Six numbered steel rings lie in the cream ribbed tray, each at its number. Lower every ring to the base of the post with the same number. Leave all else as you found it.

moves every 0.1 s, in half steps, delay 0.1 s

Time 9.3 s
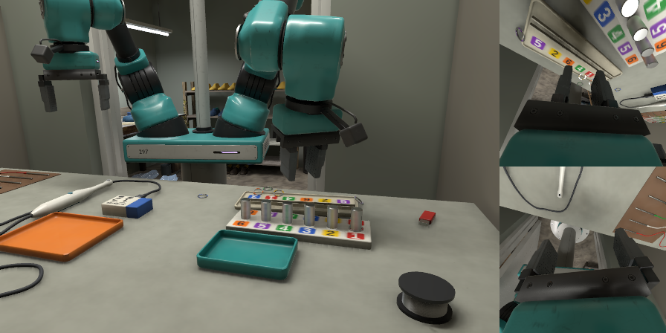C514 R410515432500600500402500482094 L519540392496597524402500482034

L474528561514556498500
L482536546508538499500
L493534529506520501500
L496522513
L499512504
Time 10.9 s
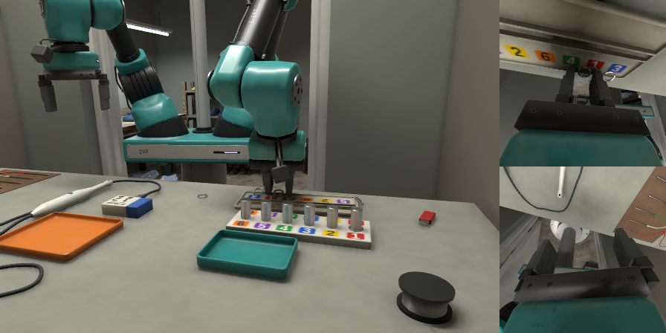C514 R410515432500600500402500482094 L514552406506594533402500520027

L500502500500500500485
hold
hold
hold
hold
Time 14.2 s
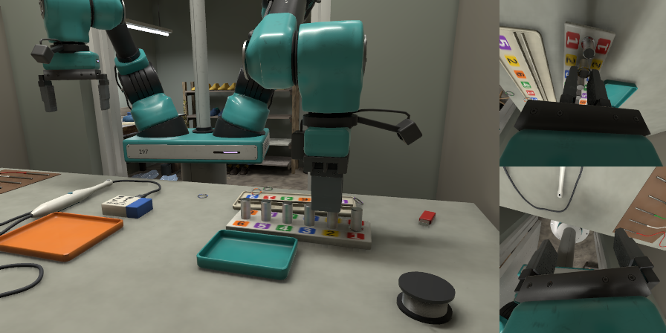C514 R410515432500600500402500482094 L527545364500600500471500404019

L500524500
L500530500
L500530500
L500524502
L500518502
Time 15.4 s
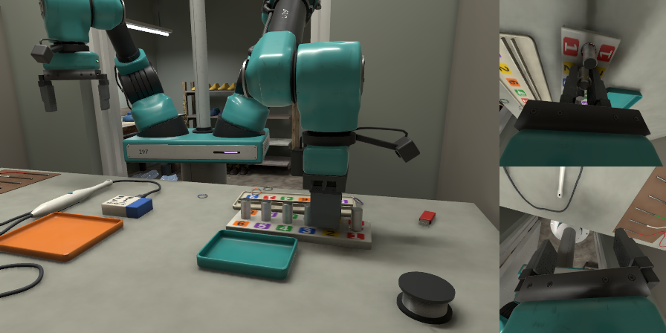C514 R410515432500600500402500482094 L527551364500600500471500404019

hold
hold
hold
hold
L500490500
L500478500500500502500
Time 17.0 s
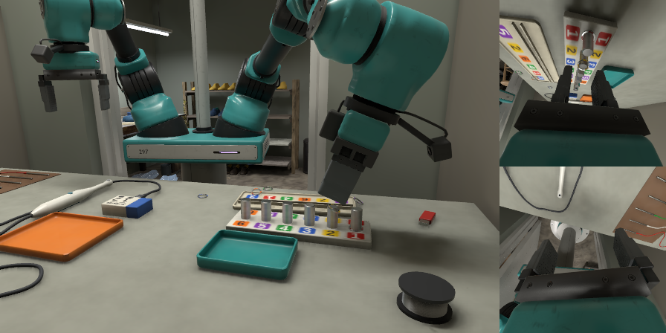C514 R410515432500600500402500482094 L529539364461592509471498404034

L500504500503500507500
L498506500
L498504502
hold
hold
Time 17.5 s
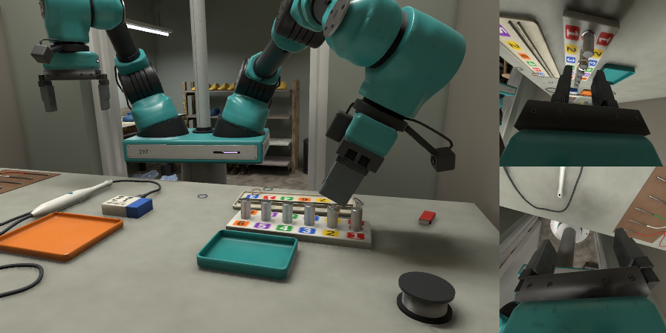C514 R410515432500600500402500482094 L529540364457590511471498404034

L500504500501500504500
L498508500503500507493
L496516501503500507500
L493520503503500507500
L493518503
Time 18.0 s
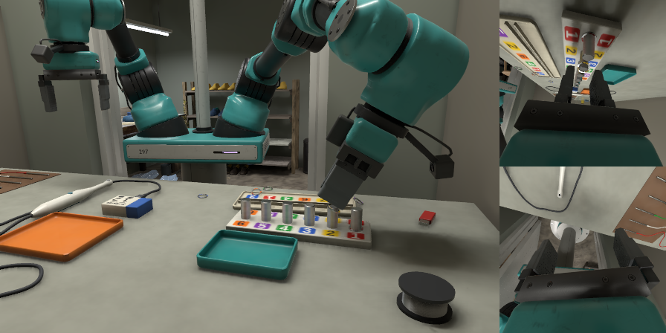C514 R410515432500600500402500482094 L528543364453587513471499404027

L494510501
hold
hold
L502500500500500500485
hold
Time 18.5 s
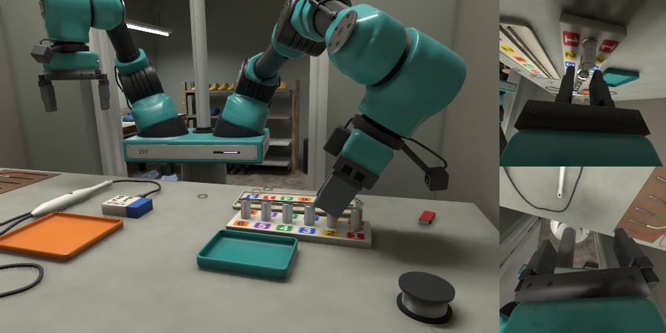C514 R410515432500600500402500482094 L527544364453587513471499404027

L500500500
hold
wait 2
L500498500500500502504
L500496500
L500496500500500500500
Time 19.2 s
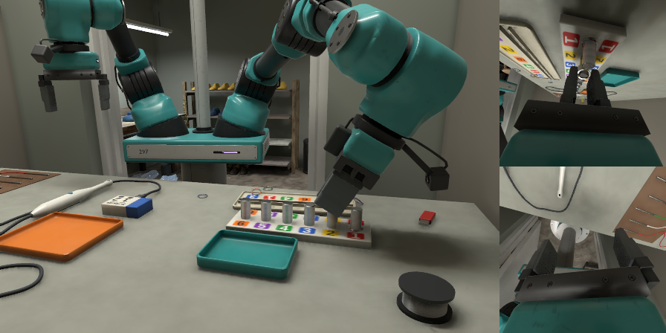C514 R410515432500600500402500482094 L528544364452587513472498404019

L500496500
hold
L500498500
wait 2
L500498500
L500494500
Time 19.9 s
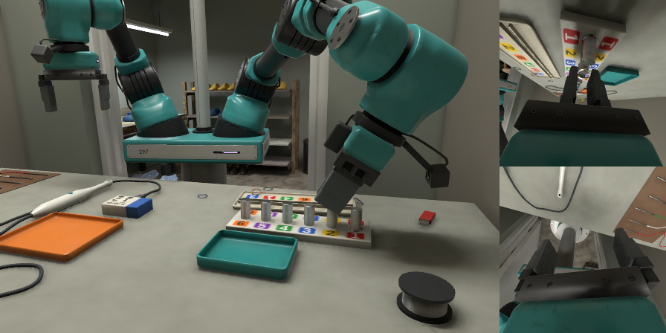C514 R410515432500600500402500482094 L527543364452587513471498404019

L500492500
L500494500
hold
hold
hold
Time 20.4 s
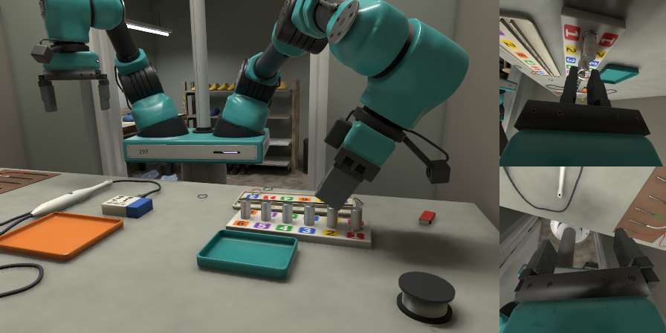C514 R410515432500600500402500482094 L527542364452587513471498404019

L500498500
L500498500498500498500
L500500500498500489500
L498502500495500481500
L498502500492500472500
L500502500491500468500
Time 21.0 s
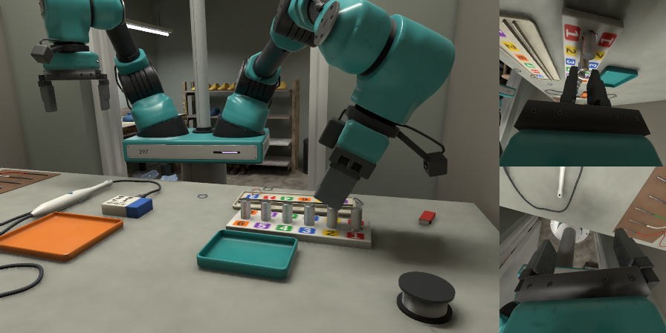C514 R410515432500600500402500482094 L527542364467594509471499404019

L500502500489500466500
L498502500490500464500
L500502500489500466500
L500502500491500470500
L500500500493500479500
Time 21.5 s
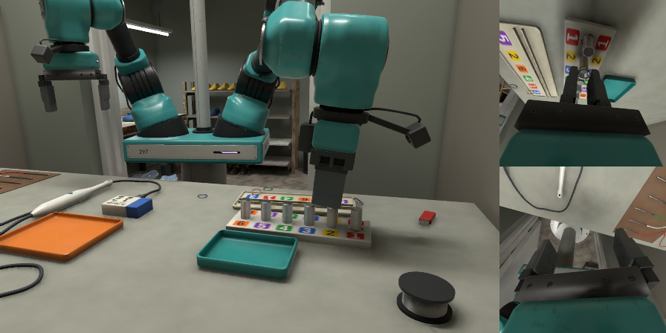C514 R410515432500600500402500482094 L528543364495600501471500404019

L498502500498500489500
L500502500499500496500
L500506500
hold
hold
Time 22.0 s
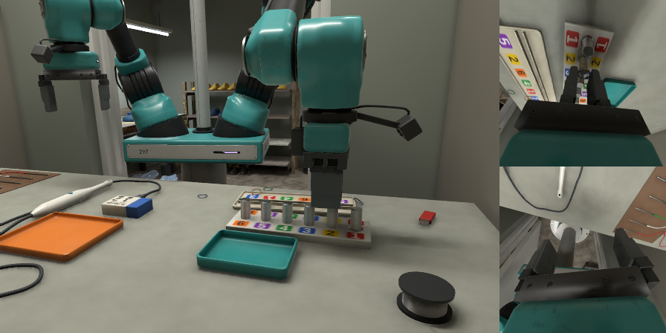C514 R410515432500600500402500482094 L527544364500600500471500404019

hold
L500502502
L500504502
L500508500
L500510500
L500514500
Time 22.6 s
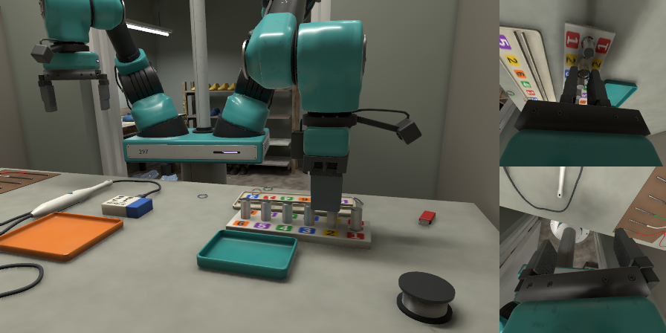C514 R410515432500600500402500482094 L527545364500600500471500404019

L500518500
L500520500
L500520500
L500518500
L500514500
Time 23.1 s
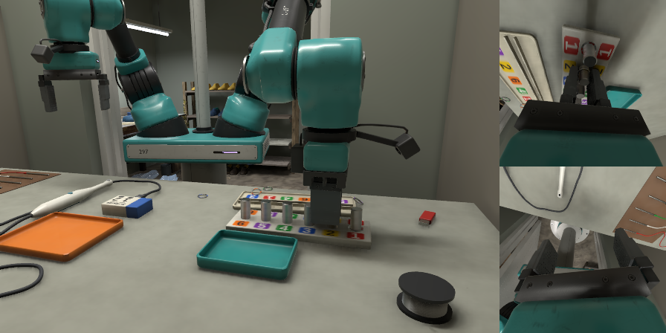C514 R410515432500600500402500482094 L527550364500600500471500404019

L500508500
L500506500
hold
hold
hold
L500500500500500500515
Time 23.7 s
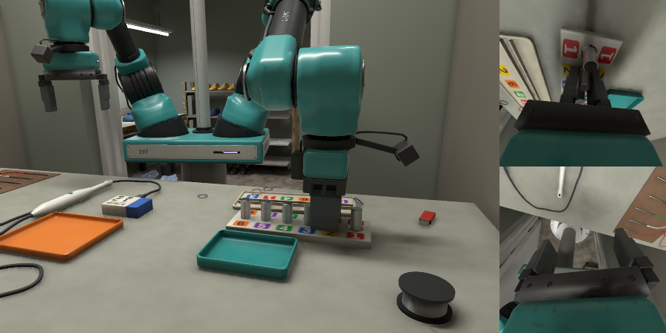C514 R410515432500600500402500482094 L527552364500600500471500404019

hold
hold
hold
L500494500
L500484500
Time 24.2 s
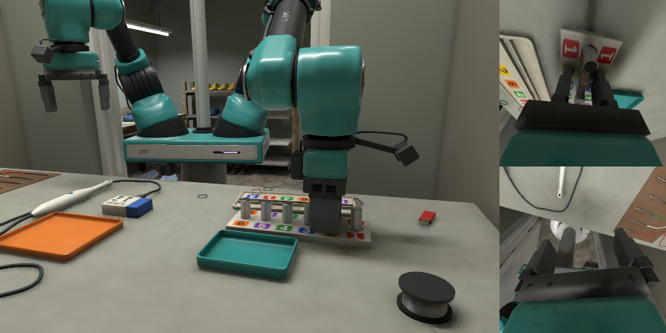C514 R410515432500600500402500482094 L527551364500600500471500404034

L495466503
L486448510
L467448527500498500500
L445466548500496500500
L429484561500496500500
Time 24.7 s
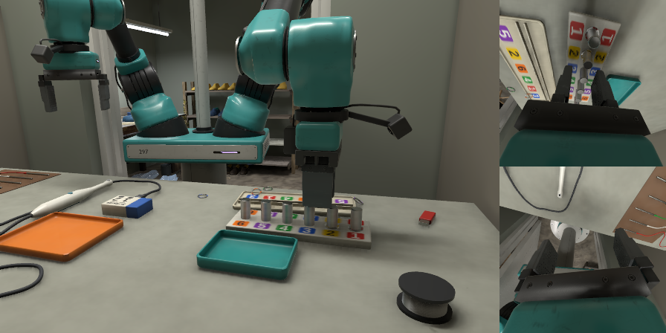C514 R410515432500600500402500482094 L520541370500600499473499404034

L422494568
L417500573502496500500
L417500573
L417500573500496500500
L419500572500496500500
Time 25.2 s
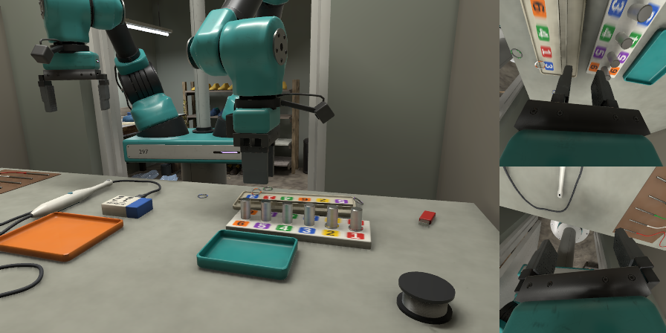C514 R410515432500600500402500482094 L500540388500600500475500403034

L419508570500496502500
L422520566500496502500
L436534556
L455544539502498500500
L476540520
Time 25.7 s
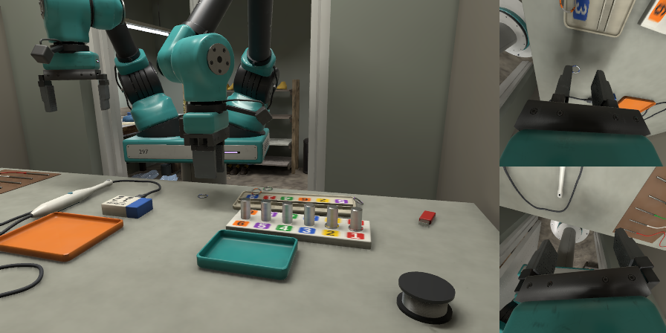C514 R410515432500600500402500482094 L479545405500600499479499402034

L491526507
L500514502
hold
hold
hold
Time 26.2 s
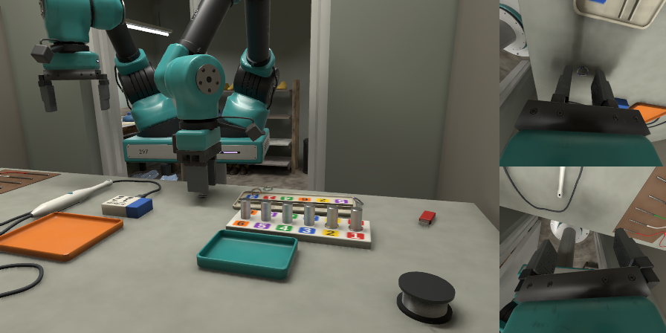C514 R410515432500600500402500482094 L477551407500600500479500402034

L498502498
L498508500500500500493
L500516500
L500520500
L500518500
L500510500
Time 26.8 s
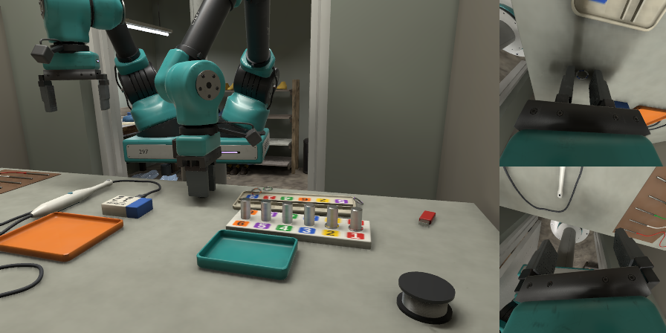C514 R410515432500600500402500482094 L477554406500600500479500402027

L500504500
L500502500
L500502500500500500486
hold
hold
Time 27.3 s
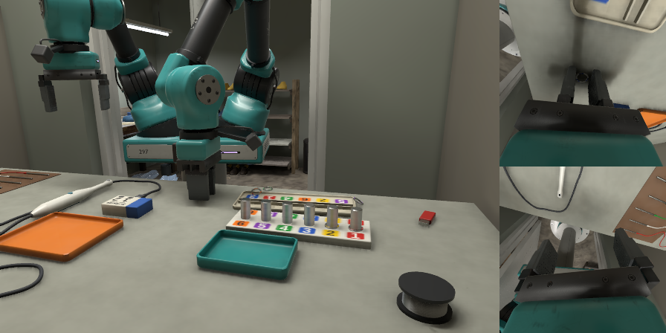C514 R410515432500600500402500482094 L477555406500600500479500402020

hold
hold
L500502500500500500493
L500502500500500500504
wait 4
L500494500
L502482500
L512460492
L522444479500502500500
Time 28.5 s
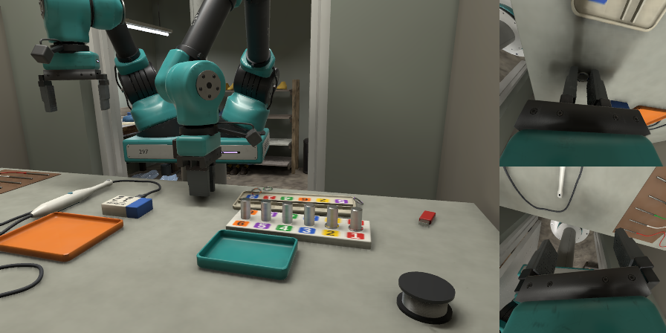C514 R410515432500600500402500482094 L478550406500600500479500402019

L541446460
L558460445500502500500
L567478436500504500500
L572492433
L574500433500504498500
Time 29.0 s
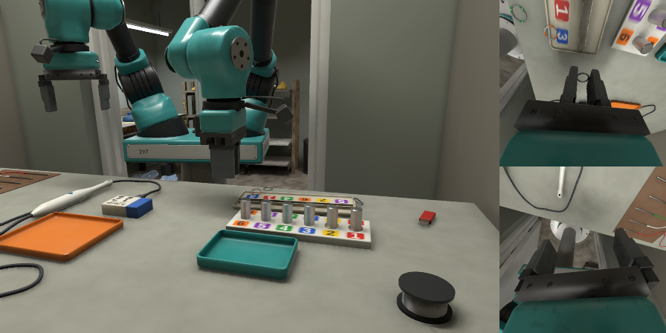C514 R410515432500600500402500482094 L496541389500600500476500403019

L574502431
L572500431500504500500
L572500431
L570500435498504500500
L562502441
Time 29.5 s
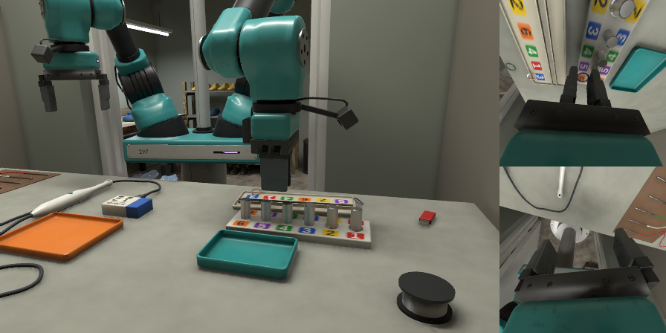C514 R410515432500600500402500482094 L514541373499600500473500404019

L546502457
L529504472500502500500
L514508486
L505512495
L498508500
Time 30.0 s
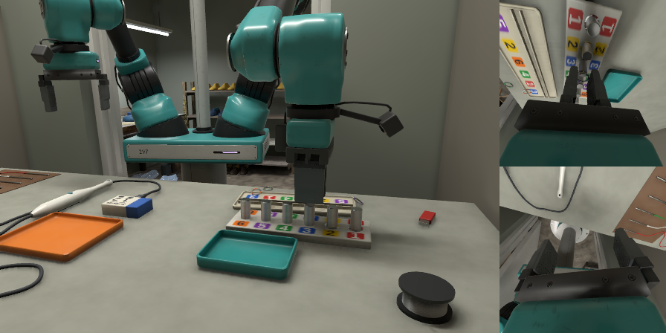C514 R410515432500600500402500482094 L522543366499600500472500404019

hold
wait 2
L500502500
L500506500
L500508500
L500510500
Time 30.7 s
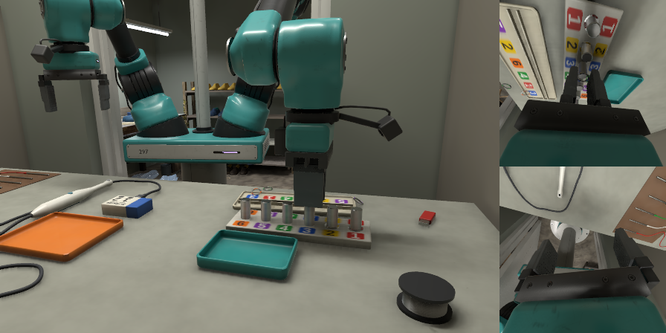C514 R410515432500600500402500482094 L522544366499600500472500404019

L500514500
L500518500
L500520500
L500522500
L500520500
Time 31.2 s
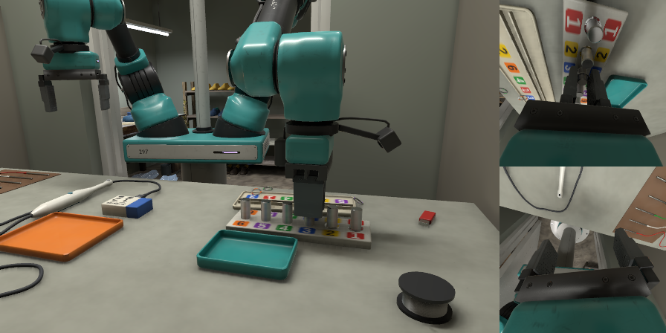C514 R410515432500600500402500482094 L522549366499600500472500404019

L500516500
L500510500
L500506500
hold
hold
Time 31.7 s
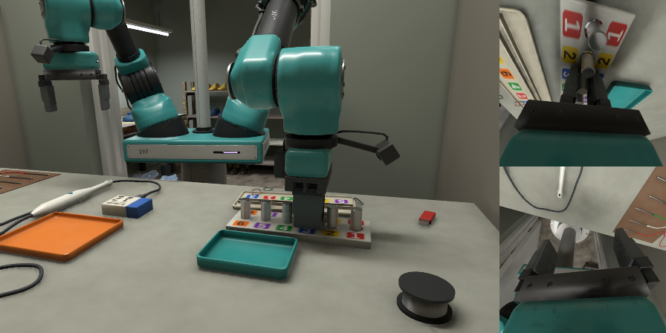C514 R410515432500600500402500482094 L521552366499600500472500404019

hold
L500500500500500500515
hold
hold
hold
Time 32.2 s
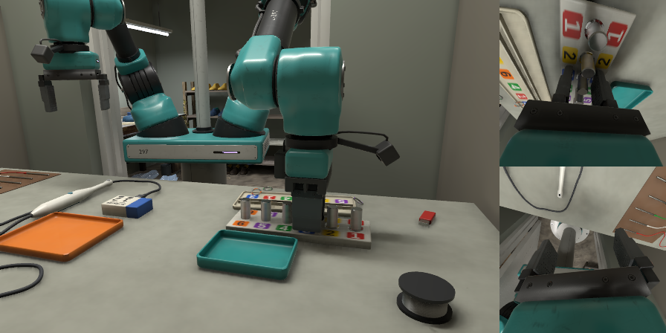C514 R410515432500600500402500482094 L521552366499600500472500404034

L500496500
L500488500
L500470502
L499450504
L495442517500504500500
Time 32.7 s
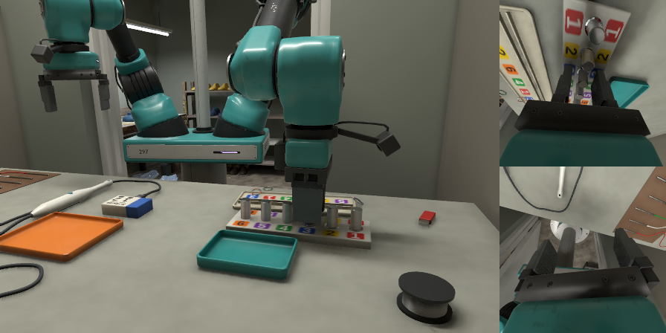C514 R410515432500600500402500482094 L521544367500600500471500404034

L490450539500506500500
L486466562500508500500
L482484582500512500500
L479496592500514500500
L476500595500514500500
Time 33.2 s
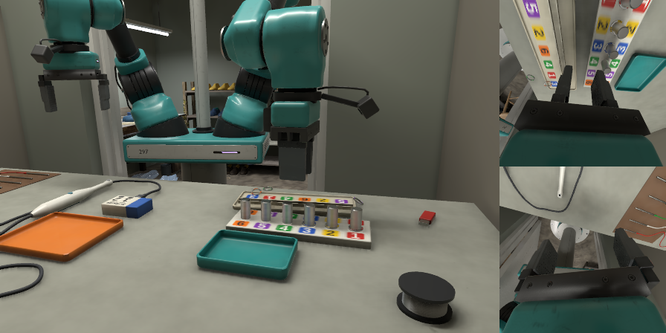C514 R410515432500600500402500482094 L516538387500600499461499408034

L476504597502514500500
L475508599502516500500
L476522593500514500500
L480536584500512500500
L485546566502510500500
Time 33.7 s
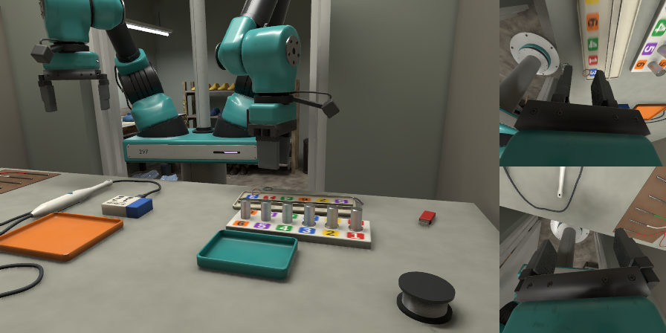C514 R410515432500600500402500482094 L510542410500600499450499413034

L491546541502506500500
L495538519
L499520508500502500500
L500510502
hold
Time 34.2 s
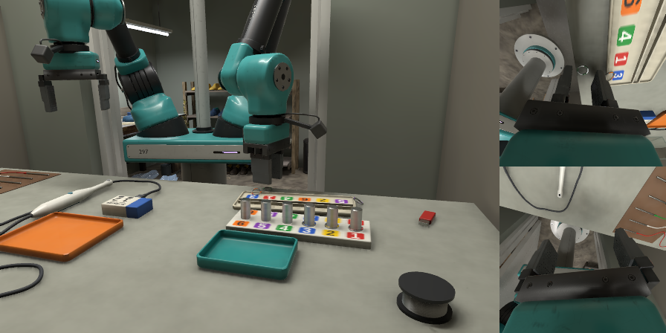C514 R410515432500600500402500482094 L509551416500600500447500415034

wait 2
L500502498
L500508498500500500493
L500516500
L500520500
L500516500
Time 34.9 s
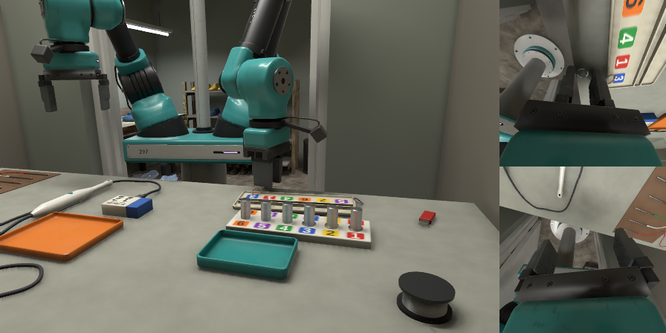C514 R410515432500600500402500482094 L509553416500600500447500415027

L500510500
hold
hold
hold
L502500500500500500486
hold
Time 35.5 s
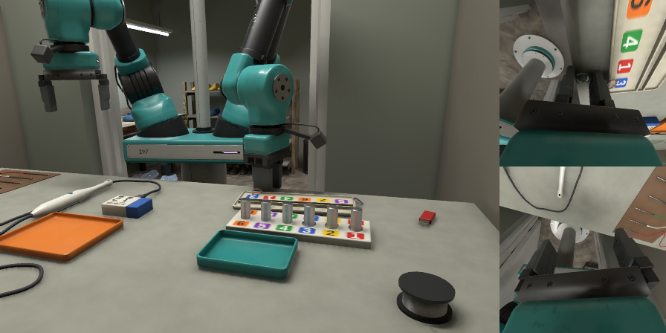C514 R410515432500600500402500482094 L509555416500600500447500415020

L500500500
hold
hold
L500500500500500500493
L500500500500500500504
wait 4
L500494500
L500482498
L500460486500498500500
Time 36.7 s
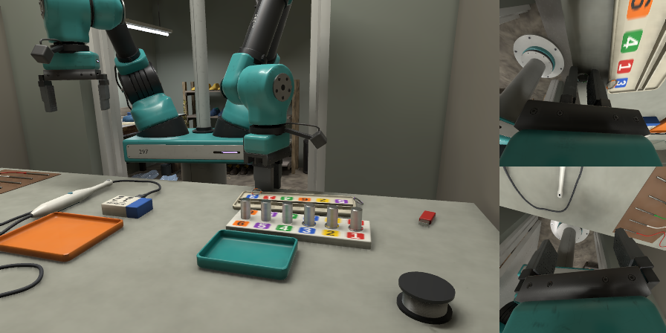C514 R410515432500600500402500482094 L509554416500600500447500415019

L503444470500494500500
L505448446500492500500
L507462422500488500500
L509480408500486500500
L510492402500484500500
